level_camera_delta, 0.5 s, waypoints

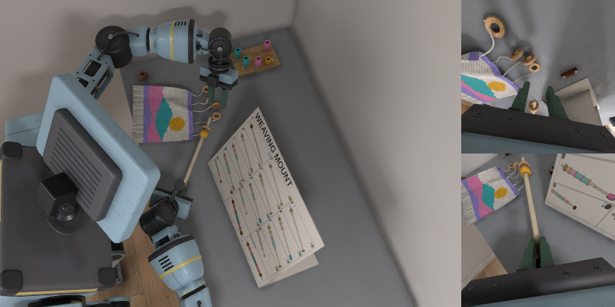R -102 1392 541, 24 71 67, 94 -1 -33, 9. L 3 1357 833, -2 90 -44, 87 -20 -45, 33. Base. Camera 1440, 3 90 43, 100 -3 0

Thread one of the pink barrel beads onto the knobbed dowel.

R492500510500506500491 L533503555525524473500 B500500500
